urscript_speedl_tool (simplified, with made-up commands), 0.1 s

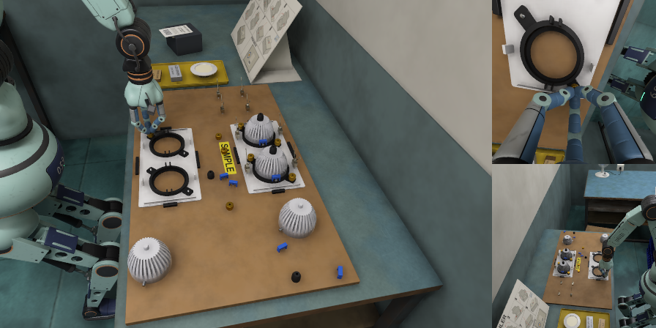R -240 588 755, -1 100 0, -100 -1 10, 0, tips 0 -7 147, 7 4 147, -5 5 147. Base. Camera 637, 3 69 73, 100 -4 0

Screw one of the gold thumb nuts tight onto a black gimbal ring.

speedl(in_tool([0.000, -0.001, 0.013, -0.04, 0.08, 1.85]), a=5)
rq_move(255)
set_thumb([0.000, 0.000, 0.000])
set_index([0.000, 0.000, 0.000])
set_middle([0.000, 0.000, 0.000])
set_base([0.000, 0.000, 0.00])
